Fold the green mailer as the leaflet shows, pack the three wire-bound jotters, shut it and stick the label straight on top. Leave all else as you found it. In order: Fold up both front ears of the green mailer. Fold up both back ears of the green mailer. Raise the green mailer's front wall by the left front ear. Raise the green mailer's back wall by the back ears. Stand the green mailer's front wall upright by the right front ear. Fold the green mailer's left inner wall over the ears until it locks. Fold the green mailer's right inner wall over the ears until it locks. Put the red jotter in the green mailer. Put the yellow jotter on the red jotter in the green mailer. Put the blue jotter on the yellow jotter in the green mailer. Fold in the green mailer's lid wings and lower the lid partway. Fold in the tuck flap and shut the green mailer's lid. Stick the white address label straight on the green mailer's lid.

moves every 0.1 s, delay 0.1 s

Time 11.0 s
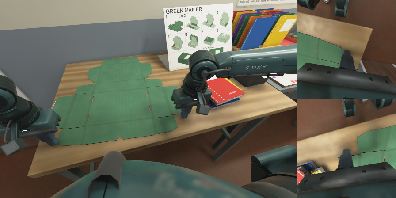C546 R531595321500600500402500479000e604529308 L419595297500600500402500480000e366528245 E486546

R495508488500506500500 L481508510e498501495
R498511495 L492511505500503500500
R500508499 L499508502
hold
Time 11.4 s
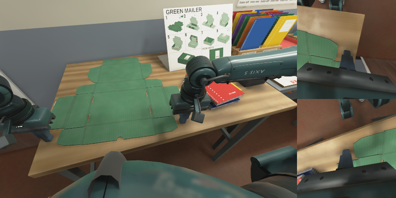C546 R529597319500600501401500484000e602530309 L413598300500600500401500486000e366529244 E486546

hold
R493504498 L507502502
R487502497 L513501503
R484501497499500501500 L514501503
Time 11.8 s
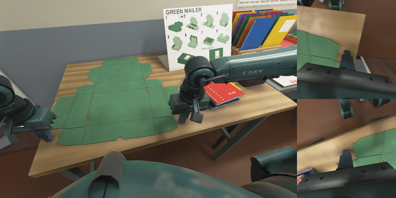C546 R527597318501600500401501484000e600529311 L416598301499600500401499486000e367529246 E486546

R486500498 L508501501
R490493499e491491505 L504501501
R493484500e497488501
R489474499
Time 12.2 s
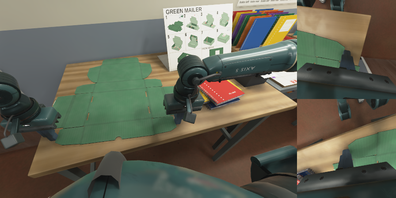C546 R524594317501600500401501485000e597526313 L417598301499600500401499486000e367529247 E486546

R482469498500500502500 L503501500
R469468496499500506500
R457472494499500511500
R447487492498499516500
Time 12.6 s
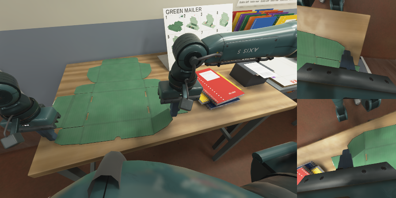C546 R514581316495600499401495485000e591521316 L417598301499600500401499486000e367529248 E486546

R446503492497499516500e478504514
R452517492497500516500
R459528493498500514500
R472533495498500510500
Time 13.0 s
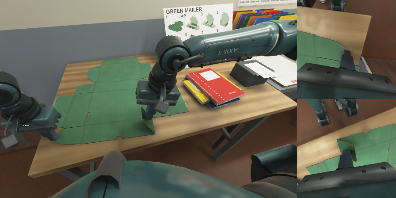C546 R494587313474596496405474485000e582525321 L418598301499600500401499486000e367529247 E486546

R483531497499500505500
R492520499500500502500 L503501501
L505499501
R499504500 L506492501
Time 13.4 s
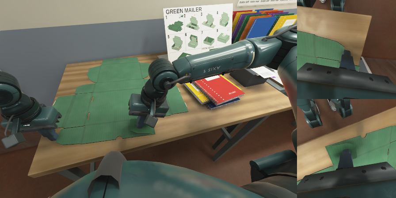C546 R489595312470595496406470486000e579530323 L418598301499600500401499486000e367529248 E486546

L508483501
L513473502e503486504
L520468503500501497500
L534468505501501493500
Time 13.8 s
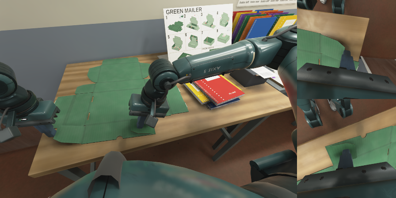C546 R490595312470595496406470486000e579530323 L421588302499600500401499486000e369524250 E486546

L546475506502501489500
L556490507502501485500
L556504508502500484500e510502522
L550518507502500484500
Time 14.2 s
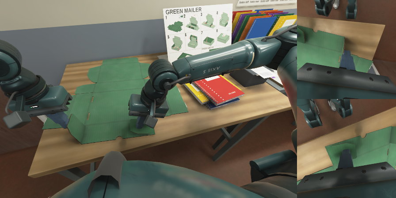C546 R489595312470595495406469486000e579530323 L441582304516599502402516486000e373522258 E486546

L542529506502500486500
L528534504501500490500
L516531503
L506519502500499498500
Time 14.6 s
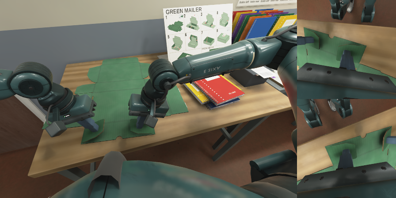C546 R489595312470595495406469486000e579530323 L454595306530595504405530487000e375529264 E486546

R500502500 L501505501
R504492501 L497492500
R510479502500500499500 L491480499500500501500
R522468504501500494500 L478468497500500506500e495480486
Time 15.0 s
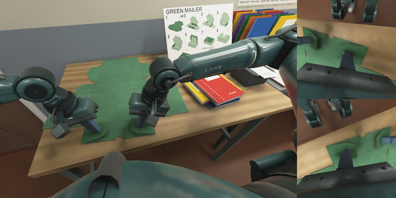C546 R491591312470595495406470486000e581529322 L453591306530595504406530486000e375528263 E486546

R533467507502500489500 L466466496499500511500
R539477516502500487500 L458476502498500513500
R538489525502500488500e517488489 L456488512498500512500
R529499537501500491500 L462499527498501509500
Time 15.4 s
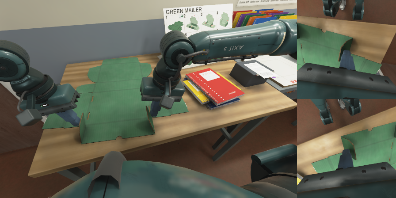C546 R506581318485599498402485485000e588522317 L437581307514599502402515486000e372522257 E486546

R518505546501500494500 L470505539499500505500
R512509552501500496500 L474509546499500504500
R511509552501500496500 L475508547500500503500e513502522
R511509552501500497500 L475508546501500503500e515500523
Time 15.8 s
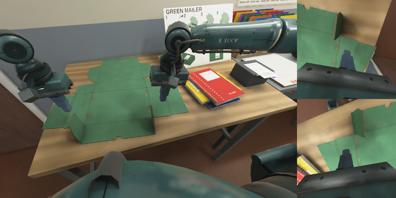C546 R512583338492600498401492485000e588524318 L425584324508600500401508486000e376523264 E486546

R511509551501500497500 L475508546501500503500
R510508551501500497500 L474508547500500504500
R510508551501500497500 L475508547500500504500
R511509551501500497500 L475508546501500503500
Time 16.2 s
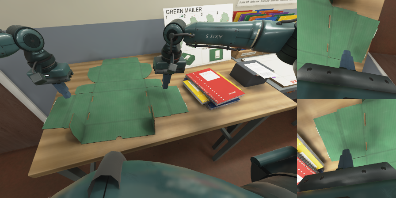C546 R517587359496600499401496485000e582526321 L415587343504600500401503486000e384525275 E486546

R510511549501500497500e478505509 L476509544501500503500
R507517536e481507508 L483517533
R504524521501500498500e487508505 L490524520501500502500
R502524509e493509503 L496524509
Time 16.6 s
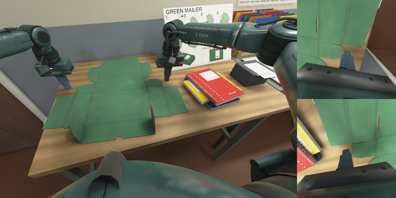C546 R520594374500600499401499485000e575530324 L407594357501600499401501486000e393531284 E486546

R500516503e498508501 L499517503
R500509500 L500509501
L500503501
R499506499500500500500
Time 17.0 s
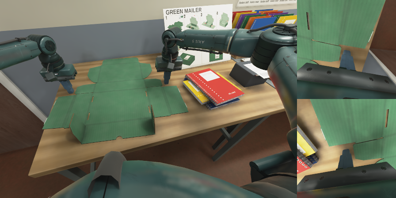C546 R520597376500600500401500485000e574531325 L407599358500600500401500486000e393533285 E486546

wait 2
R495504499 L505501502500501500500
R491502499 L510501504
R489501499 L513501504
R491501499 L511500503
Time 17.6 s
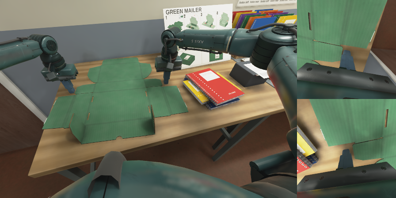C546 R519597375501600500401501485000e572531325 L409599358500600500401500487000e395533286 E486546

L508493501
L508483501e503488502
L513473502500501499500
L520469502500501498500
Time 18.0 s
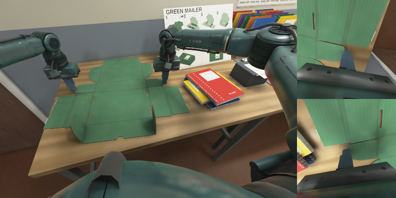C546 R518597375501600500401501485000e572531325 L411594359499600500401499486000e396529286 E486546

L533469504501501493500
L545473505501501489500
L556488506501501485500
L555503507502501484500e509508507
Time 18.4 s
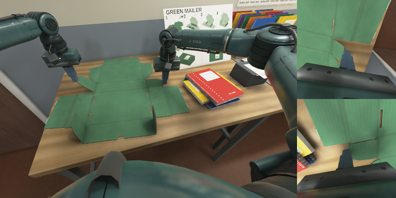C546 R518597375501600500401501485000e572531326 L424582360508600501401508487000e400526288 E486546

L548517506502500484500e507515507
L540528506502500486500e506520506
L528534504501500491500
L517532503501500495500
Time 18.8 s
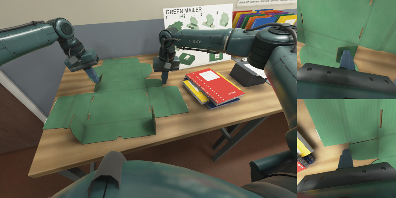C546 R518597375501600500401501485000e572531325 L443590363528596504405528488000e403533291 E486546

R496501499 L508520501
R494500499 L503508500
R493493498
R491483498
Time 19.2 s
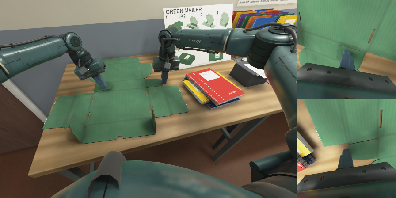C546 R517596375501600500401501485000e571531326 L445596363530595505406531488000e403536291 E486546

R486473498
R479467497
R466468495499500507500 L503505500
R453473492498500512500
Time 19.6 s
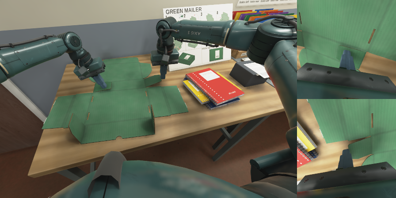C546 R513585375501600500401501486000e568526326 L445595364530595505406530488000e403536291 E486546

R443489490497499515500e480500504
R443505491497500515500e481508504
R450518492498500516500e486515504
R458530493498500514500e490524503
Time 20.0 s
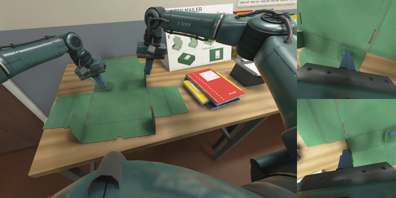C546 R491582371481598497403481486000e560529328 L446596364531595505406531488000e403536291 E486546

R472535496498500509500e492525502
R483531498499500505500e494519501
R492518499
R498506500 L500503500
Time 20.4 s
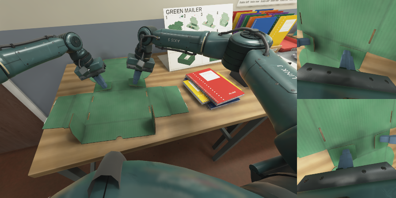C546 R481594370470595495406470486000e558536328 L446596364531595505406531488000e403536291 E486546

R502494501 L498493499
R508482501500500499500 L492481499499500501500
R520469503501500495500 L480469498499500506500
R531466505502500490500 L469466496499500510500
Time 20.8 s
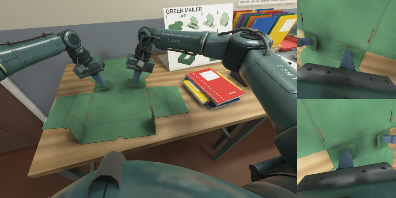C546 R483589370471596496405471486000e560532328 L444591363529596504405530488000e402532290 E486546

R537474507502500488500 L462474495499500512500
R537481505501500488510 L463482493498500511500e493482493
R526478497501501492506 L475478489498500508500e492480491
R511471489500503496516 L490470482
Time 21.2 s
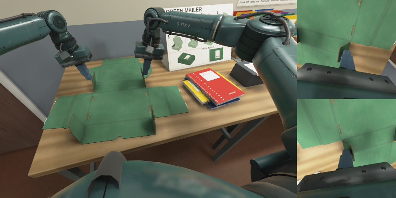C546 R497579372486599498402486485004e564525326 L429580360514599502402514487000e399524287 E486546

R497481481500509498500 L502476467500500502500
R489498478499515498528 L507488454500500502500
R485511476499518497500 L509497447499500503500
R484512477499518497524 L509499447499500503500e475490472
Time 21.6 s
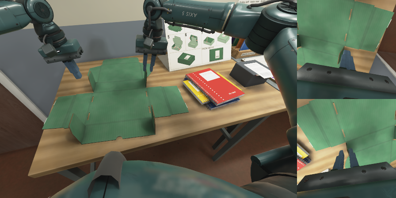C546 R496573364490599499401490501026e565521326 L430572346510599502401511487000e388519277 E486546

R484513476499518497500 L510500446499500503500
R484513476499518497520e489496501 L510501446499500503500
R484513477499518497500e487496501 L510501446498500503500
R484511477499518498520e487497501 L510501447498500503500
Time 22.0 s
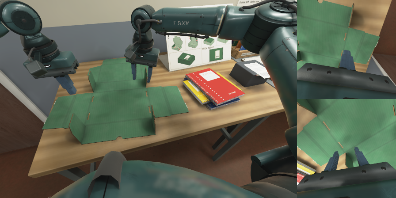C546 R489579354494600501404494526058e561520326 L434572324506600502401506487000e380516266 E486546

R484512476499518498500e486499501 L510501446
R485512477499518497517e484499501 L510500446499500502500
R486512479499517497500e484499501 L509500450499500503500
R487510481499515498500 L508500457
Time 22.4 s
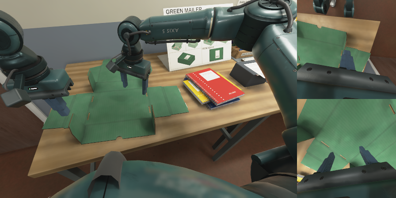C546 R483584345499600501414498550085e555519326 L438572302502600501401502487000e375514258 E486546

R492507488499509499500 L505501474499500501500
L502501490
hold
hold
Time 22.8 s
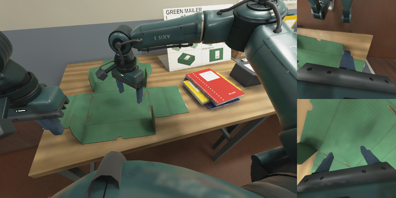C546 R480586341500600500420500559085e552520326 L439572293500600501401500487000e374514256 E486546

hold
hold
R501515500 L504512499
R501529499 L507525499500499500500
R501532499 L505533502
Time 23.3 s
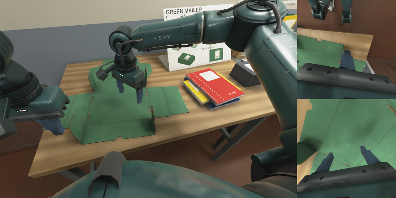C546 R480590341500600500419500559085e552523327 L441575293500600500401500487000e374516258 E486546

R500522499 L502528506500499500500
R500512500 L499510513
L497491521
L496484528
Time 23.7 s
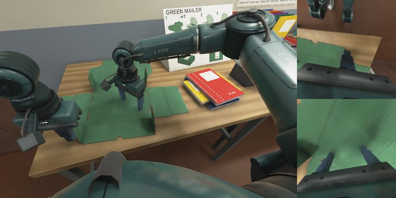C546 R480597341500600500419500559085e551525328 L441583296500600500401500486000e376518262 E486546

L496485531e508492508
R500507499 L495490534
L495495536
L494503537
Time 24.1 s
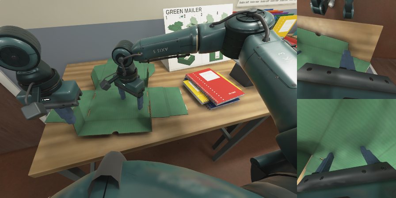C546 R480596341500600500420500559084e551525328 L439577308500600499401500486000e379516266 E486546

L494511535
L494518530
L495520522
L496506506e502501503
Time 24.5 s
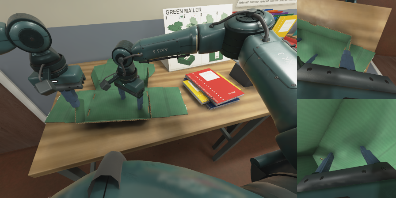C546 R480596341500600500419500559084e551525328 L437577322500600502401500485000e382517271 E486546

L494491494e498492494
L481488497
R502507499 L466491508
R507507500 L456501515500501499500
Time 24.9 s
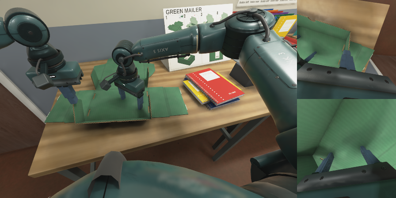C546 R480596341500600500419500559084e551525328 L432574322500600500401500485000e380516267 E486546

R512507500 L454508517
R511507501 L456514516
L457519513
L460527508e492510491
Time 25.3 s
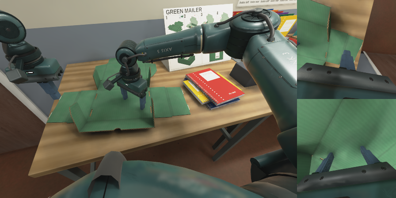C546 R483596341500600500419500559084e554525328 L414578328501600500401501486000e376521263 E486546

L464533502
L470534499
L475531498
L485519499
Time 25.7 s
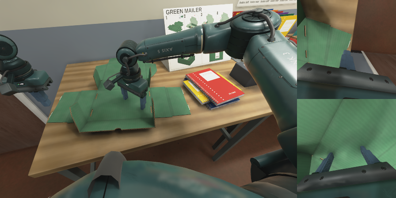C546 R483596341500600500419500559084e554525328 L399591329500600500401500486000e373527259 E486546

L495507500
hold
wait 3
L501500501
hold
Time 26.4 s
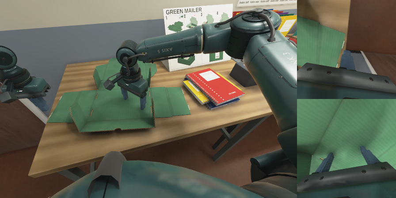C546 R483596341500600500419500559084e554525328 L397594328500600500401500486000e372528259 E486546

L501501501
hold
hold
R503509501 L500504508500502500500
R503510501 L499507515500504500500
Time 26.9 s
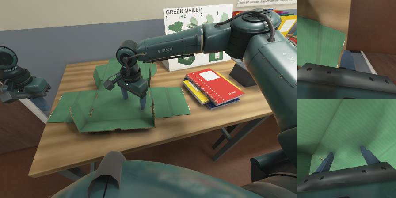C546 R483596341500600500419500559084e554525328 L397594329500600500401500487000e373528260 E486546

R503511501 L499509519500505500500
L499510518500505500500
L500509512
L502507505
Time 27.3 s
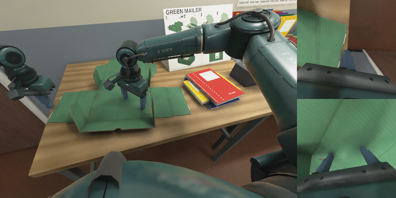C546 R483596341500600500419500559084e554525328 L397598336500600500400500493000e376530266 E486546

L507503502
L512502501
L512502501
L508500501
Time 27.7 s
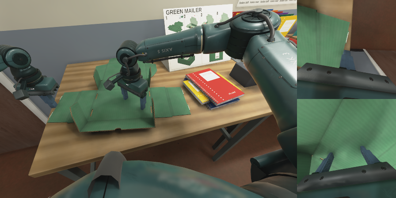C546 R483596341500600500419500559085e554525328 L399598336499600500400499493000e376530266 E486546

L508496501500501494500
L508490501501501489500
L507488501501501484500
L507489501501500481500e494503491
